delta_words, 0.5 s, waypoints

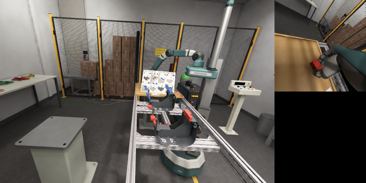R 144 482 1725, -1 100 -5, -66 3 75, 28, tips 15 25 125, 21 68 126, 4 68 126. Base. Camera 517, 2 34 94, 100 -5 0

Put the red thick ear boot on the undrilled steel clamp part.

R right 0 tipaway 2 ccw 9 tipright 5 open 1t500499500i500500500m500500500
